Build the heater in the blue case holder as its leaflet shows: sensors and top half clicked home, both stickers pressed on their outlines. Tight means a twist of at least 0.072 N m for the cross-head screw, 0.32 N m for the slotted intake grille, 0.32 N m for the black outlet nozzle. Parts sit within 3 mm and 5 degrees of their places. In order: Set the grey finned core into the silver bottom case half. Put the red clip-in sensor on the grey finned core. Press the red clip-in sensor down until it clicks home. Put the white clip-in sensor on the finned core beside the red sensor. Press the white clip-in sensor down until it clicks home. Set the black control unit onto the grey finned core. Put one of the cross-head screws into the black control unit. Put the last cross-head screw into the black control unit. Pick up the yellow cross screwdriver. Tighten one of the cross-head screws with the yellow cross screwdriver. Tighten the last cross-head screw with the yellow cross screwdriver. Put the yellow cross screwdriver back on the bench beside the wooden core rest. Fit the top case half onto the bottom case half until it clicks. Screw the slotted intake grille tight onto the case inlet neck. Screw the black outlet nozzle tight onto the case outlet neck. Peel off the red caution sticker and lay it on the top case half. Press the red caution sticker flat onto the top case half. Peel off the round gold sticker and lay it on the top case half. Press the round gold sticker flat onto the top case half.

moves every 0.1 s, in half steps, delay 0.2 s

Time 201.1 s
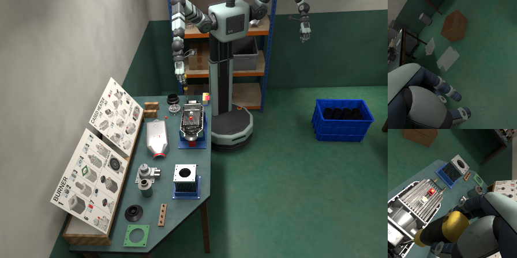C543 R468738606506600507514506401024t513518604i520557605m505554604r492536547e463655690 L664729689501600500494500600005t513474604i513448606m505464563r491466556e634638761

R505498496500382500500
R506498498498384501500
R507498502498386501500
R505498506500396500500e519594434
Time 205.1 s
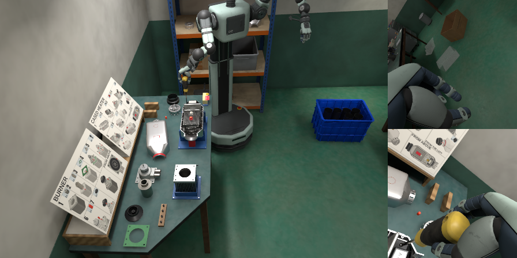C543 R469741608502600491408505540024t512519604i520557605m505554604r492536547e503668664 L664729689501600500494500600005t513474604i513448606m505464563r491466556e634638761

hold
R501496502
R501484502
R497478502499482498500
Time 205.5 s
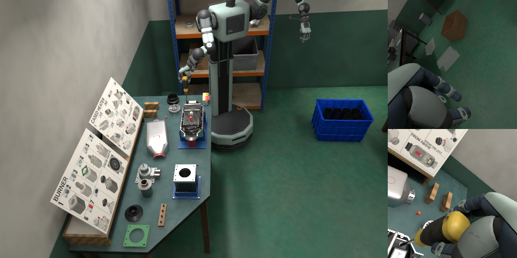C543 R469741608502600491408505539024t512519604i520557605m505554604r492536547e503668664 L664729689501600500494500600005t513474604i513448606m505464563r491466556e634638761

R491484505500438500500
R489492506500400500500
R490496503500386500500
R490498500498384501500
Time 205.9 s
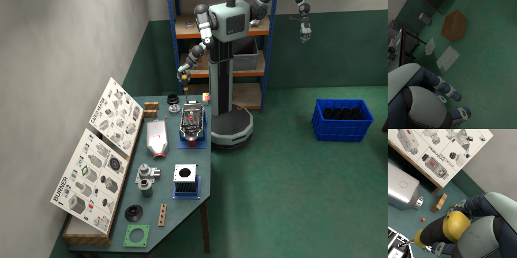C543 R469738608506600493400506499024t512519604i520557605m505554604r492536547e495657672 L665730689500600500494500600005t513474604i513448606m505464563r491466556e634638761

R493500495498384501500
R495500494500384500500
R495498494500384500500
R495498494500384500500
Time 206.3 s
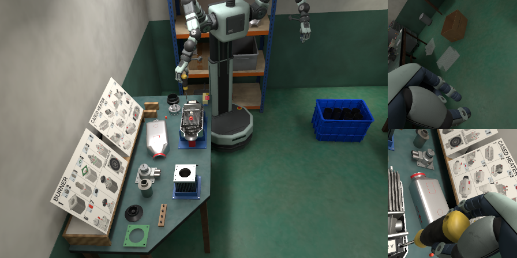C543 R467738607509600500437506423024t512519604i520557605m505554604r492536547e476650686 L664729689501600500494500600005t513474604i513448606m505464563r491466556e634638761

R497498492498384501500
R498498494498382501500
R499498493500382500500
R503500495500384500500
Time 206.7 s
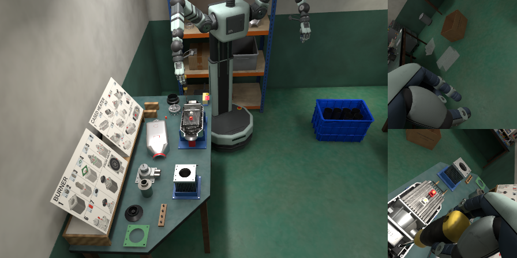C543 R467738605506600507519506402024t512519604i520557605m505554604r492536547e462656690 L664729689501600500494500600005t513474604i513448606m505464563r491466556e634638761

R506498495500384500500
R509498498498384501500
R508498501498386501500
R505498506501404502500e524590437
